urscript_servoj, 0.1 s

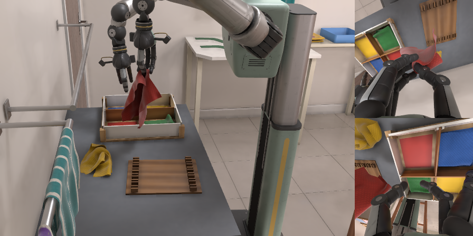R joints 103 31 -112 93 -67 23 -120, 533 -119 200, -15 20 -97, 6 -98 -21, 26, tips 0 -22 145, 23 103 129, 0 21 147, -23 103 129. L joints 128 21 -109 115 -71 30 74, 444 66 347, -1 1 -100, 32 95 0, 0, tips 0 9 144, 23 1 145, 0 -9 147, -23 1 145. Torso joints 800. Base. Camera 388 1396 800, -5 -90 -44, -100 4 3
servoj([1.7928, 0.5325, -1.9462, 1.6269, -1.1774, 0.3972, -2.1015]) # right
rq_move(203) # right
set_thumb([0.000, -0.022, 0.145]) # right
set_index([0.023, 0.103, 0.129]) # right
set_middle([0.000, 0.021, 0.147]) # right
set_ring([-0.023, 0.103, 0.129]) # right
servoj([2.2342, 0.3674, -1.9041, 2.0038, -1.2421, 0.5288, 1.2971]) # left
rq_move(254) # left
set_thumb([0.000, 0.009, 0.144]) # left
set_index([0.023, 0.001, 0.145]) # left
set_middle([0.000, -0.009, 0.147]) # left
set_ring([-0.023, 0.001, 0.145]) # left
set_torso([0.800])
set_base([0.000, 0.000, 0.0000])

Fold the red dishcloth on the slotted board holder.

servoj([1.7926, 0.5386, -1.9463, 1.6310, -1.1765, 0.3968, -2.1029]) # right
rq_move(202) # right
set_thumb([0.000, -0.023, 0.145]) # right
set_index([0.023, 0.102, 0.129]) # right
set_ring([-0.023, 0.102, 0.129]) # right
servoj([2.2343, 0.3624, -1.9017, 2.0025, -1.2423, 0.5296, 1.3004]) # left
rq_move(255) # left
set_thumb([0.000, 0.004, 0.142]) # left
set_index([0.023, 0.002, 0.144]) # left
set_middle([0.000, -0.003, 0.144]) # left
set_ring([-0.023, 0.002, 0.145]) # left
set_base([-0.010, 0.056, 0.0441])
